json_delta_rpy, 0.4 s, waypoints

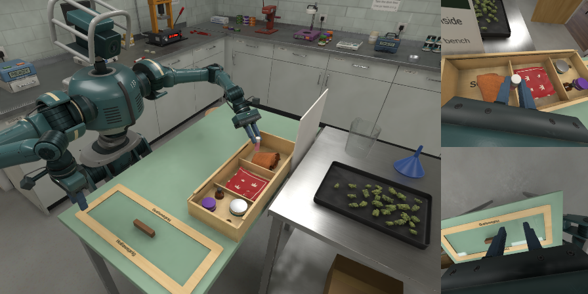R 327 -356 170, 0 0 -100, -100 0 0, 36. L 590 256 156, 70 -27 -66, -35 -94 1, 18. Base. Camera 971 -550 763, -46 66 -59, 82 57 0

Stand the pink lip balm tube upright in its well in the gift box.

{"right": {"rotation": {"roll": 0.1, "pitch": 0.0, "yaw": 0.0}}, "left": {"position": {"x": 33.0, "y": -154.3, "z": 1.0}, "rotation": {"roll": -0.2, "pitch": -0.4, "yaw": -11.1}, "grip": 0.09}}
